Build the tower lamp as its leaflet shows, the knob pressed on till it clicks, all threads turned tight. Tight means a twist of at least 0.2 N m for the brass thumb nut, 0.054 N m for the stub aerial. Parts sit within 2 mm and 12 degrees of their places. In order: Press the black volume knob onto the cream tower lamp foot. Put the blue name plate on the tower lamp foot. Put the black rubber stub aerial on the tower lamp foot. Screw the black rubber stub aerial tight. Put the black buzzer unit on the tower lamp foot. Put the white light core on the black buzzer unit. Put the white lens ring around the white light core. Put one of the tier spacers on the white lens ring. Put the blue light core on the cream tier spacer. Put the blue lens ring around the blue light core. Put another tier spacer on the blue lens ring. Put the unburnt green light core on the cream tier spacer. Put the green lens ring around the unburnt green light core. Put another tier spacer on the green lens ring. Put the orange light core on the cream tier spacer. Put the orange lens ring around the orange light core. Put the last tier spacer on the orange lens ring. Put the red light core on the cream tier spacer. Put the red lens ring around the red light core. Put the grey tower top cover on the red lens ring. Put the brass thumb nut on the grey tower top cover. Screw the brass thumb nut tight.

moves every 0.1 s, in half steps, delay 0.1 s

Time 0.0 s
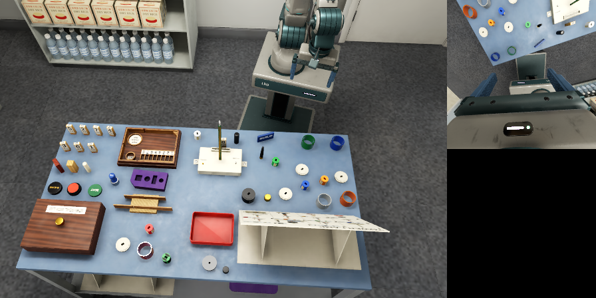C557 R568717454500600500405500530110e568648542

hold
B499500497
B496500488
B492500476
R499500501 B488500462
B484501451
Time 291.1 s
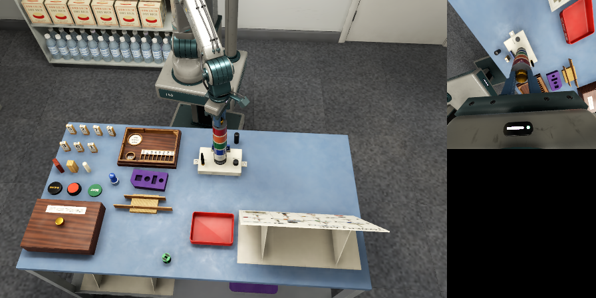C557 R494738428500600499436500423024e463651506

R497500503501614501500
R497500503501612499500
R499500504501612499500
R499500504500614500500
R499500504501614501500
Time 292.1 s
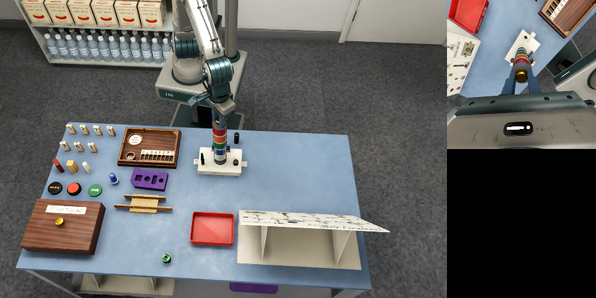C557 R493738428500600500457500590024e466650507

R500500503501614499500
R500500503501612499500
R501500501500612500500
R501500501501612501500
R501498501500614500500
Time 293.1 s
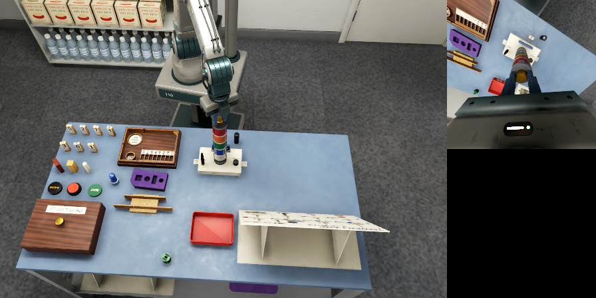C557 R493738429500600500588500548024e467650508

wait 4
R500496500500500500513
hold
hold
hold
R500502500500476500500
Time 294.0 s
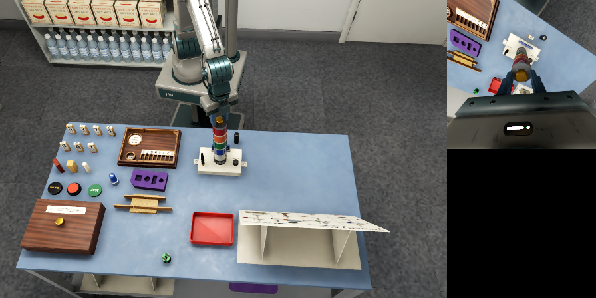C557 R494738429500600500588500548037e467650508

R500502500500434500500
R500500500500400500500
R500500500500388500500
R500500500500386500500
R499500501500388500500
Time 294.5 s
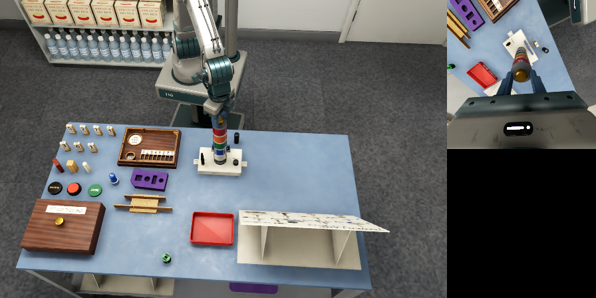C557 R494738429500600500536500593037e466650507

R499500501500388500500
R500500500500386500500
R500500500500386500500
R500500500500388500500
R500498500500388500500
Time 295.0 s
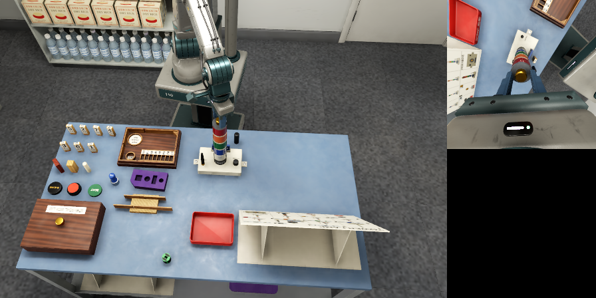C557 R494738429500600500441500580037e465650507

R500498500500386500500
R499500499500386500500
R500500500500386500500
R500500500500388500500
R500500500500388500500
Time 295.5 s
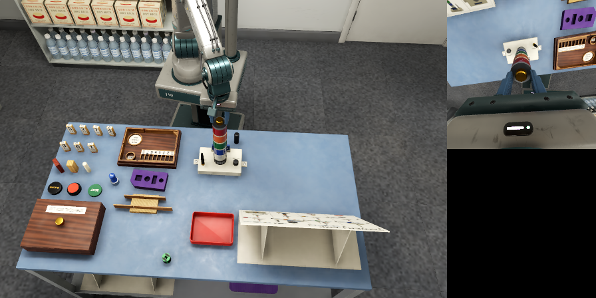C557 R494738429500600500400500493037e464650507

R499500501500388500500
R500500500500386500500
R500500500500386500500
R500500500500386500500
R500500500500388500500
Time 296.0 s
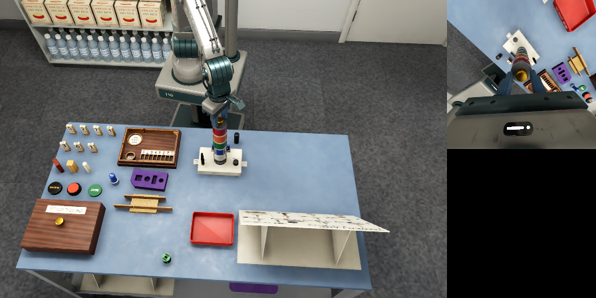C557 R494738429501600500452500412037e463651506

R500500500500388500500
R500500500500386500500
R500500500500386500500
R499500501500386500500
R500500500499388499500
